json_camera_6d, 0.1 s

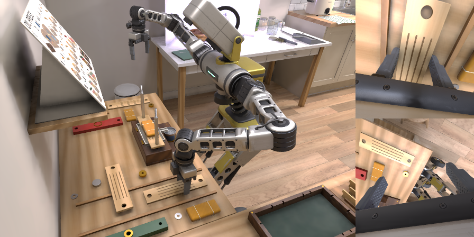R -200 -344 1367, -2 83 56, 53 -47 71, 110. L 20 242 938, -2 83 56, 37 53 -77, 55. Base. Camera 1539, 2 -83 -56
{"right": {"position": [-0.200, -0.344, 1.367], "rotation": [-0.850, -0.308, 0.426, 0.526, -0.472, 0.708], "gripper": 0.110}, "left": {"position": [0.020, 0.242, 0.938], "rotation": [0.930, -0.193, 0.312, 0.367, 0.528, -0.766], "gripper": 0.055}, "base": [0.000, 0.000, 0.000]}

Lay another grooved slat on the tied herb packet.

{"right": {"position": [-0.200, -0.344, 1.367], "rotation": [-0.850, -0.308, 0.427, 0.526, -0.472, 0.708], "gripper": 0.110}, "left": {"position": [0.019, 0.235, 0.933], "rotation": [0.930, -0.192, 0.313, 0.367, 0.528, -0.766], "gripper": 0.046}, "base": [0.000, 0.000, 0.000]}
